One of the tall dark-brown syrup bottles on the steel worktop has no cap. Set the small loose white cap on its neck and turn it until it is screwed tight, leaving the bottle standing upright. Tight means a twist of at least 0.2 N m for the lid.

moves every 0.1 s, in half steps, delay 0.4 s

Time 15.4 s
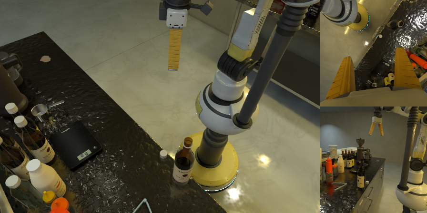C550 R516609396500600500492500400111e600574461

hold
R500508497500494500500
R497520494500484500493
R496538490500472500500
R496554487500464500493
R498566483500462500500
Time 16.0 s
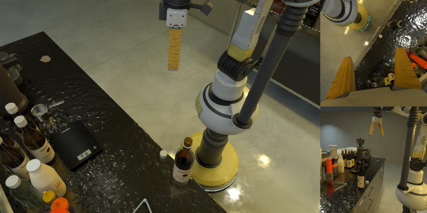C550 R516609396500600500494500400111e600574461

R495574480500462500494
R494580478500460500500
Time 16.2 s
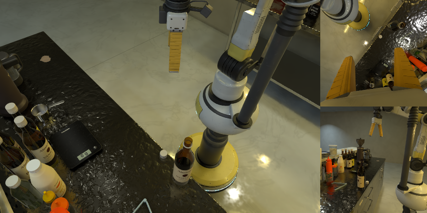C550 R515613395500600500503500400104e600574461

R494582478500460500494
R495582480500460500500
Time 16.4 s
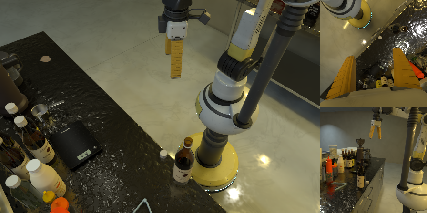C550 R515620394500600500517500401098e601574462

R497580481500460500494
R495578483499462499500
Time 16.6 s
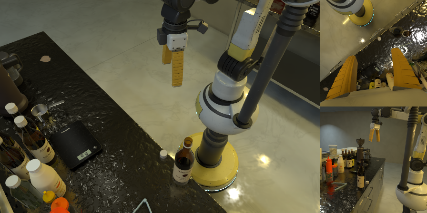C550 R514628391500600500530500405093e600574461

R497582481499460499494
R495582483500460500500
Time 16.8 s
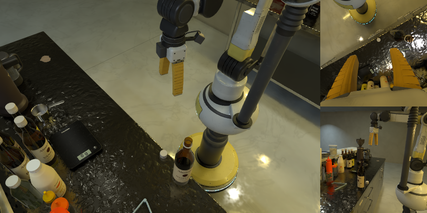C550 R514635390500600500541500409087e600574461

R495580483499460501493
R497580484499462501500
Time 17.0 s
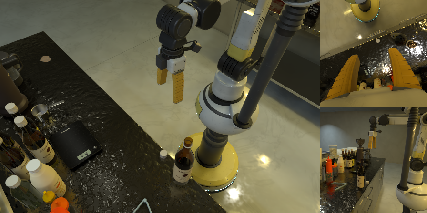C550 R514645388500600500556500417081e598573460

R497582484500462500495
R496582487500460500500
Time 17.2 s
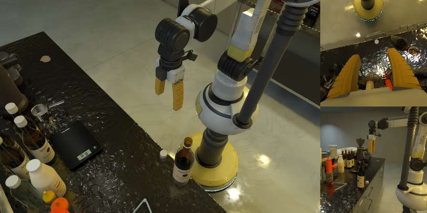C550 R513654386500600500568500426076e596573458

R496580487500460500500
R498582489500460500500
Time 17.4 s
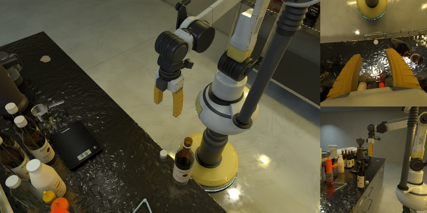C550 R513662384500600500577500437069e594573456

R498582489500462500500
R496582490500462500500
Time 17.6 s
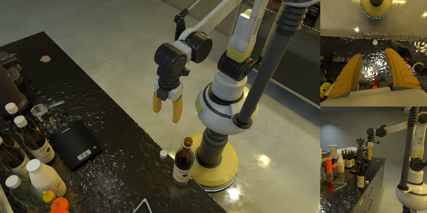C550 R512671383500600500585500448064e590573453

R498582491500460500500
R498580491500460500500
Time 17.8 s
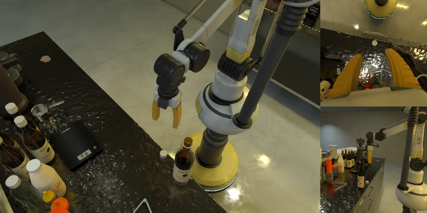C550 R512680381500600500592500461064e587574449

R499580493500462500500
R499580496500462500500
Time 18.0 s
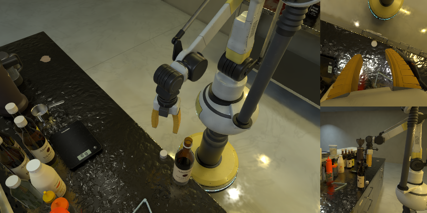C550 R512688380500600500597500474064e582575446

R499576496500460500500
R500566497500460500500
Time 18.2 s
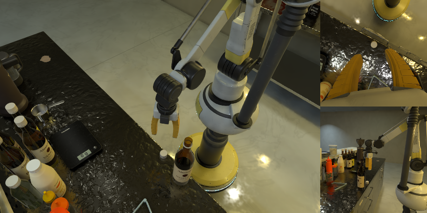C550 R511697379500600500599500489064e578576441

R500552500500462500500
R500538500500466500500
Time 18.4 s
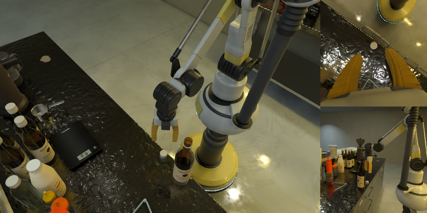C550 R511705379500600500600500502064e573578437

R499526499500476500500
R500514500501486499500
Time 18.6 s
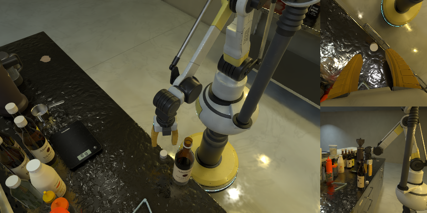C550 R511713378500600500599500517064e569580433

hold
hold
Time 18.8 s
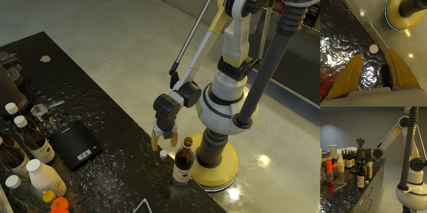C550 R511716379500600500596500527064e567581431

R500504500
R500522500
